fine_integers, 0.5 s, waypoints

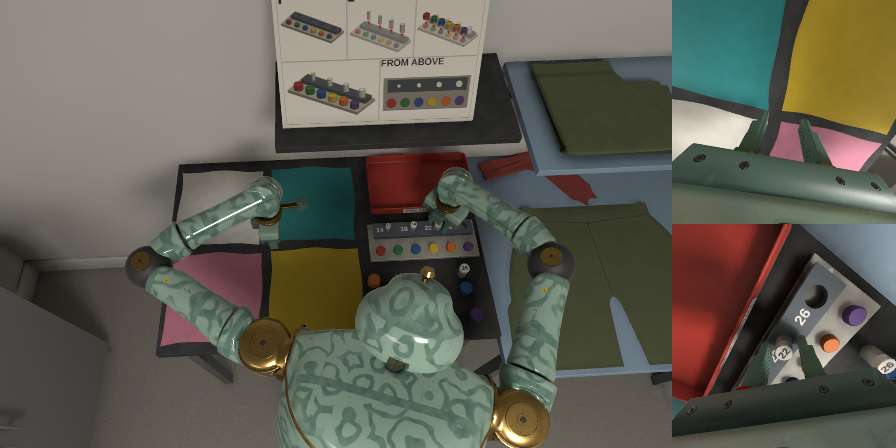R 622 -67 44, 1 0 -100, -45 -90 0, 36. L 439 356 97, 0 0 -100, -95 -31 0, 43. Base. Camera -35 61 1197, 45 12 -89, 26 -96 0
62175,-6700,4399,30560,-7193,192,3602,43880,35627,9651,-25426,18441,8,4277,0,0,0

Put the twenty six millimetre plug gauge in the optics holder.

61789,-7046,7870,30601,-7342,128,4407,43871,35626,9656,-25426,18440,7,4277,-1,-2,0
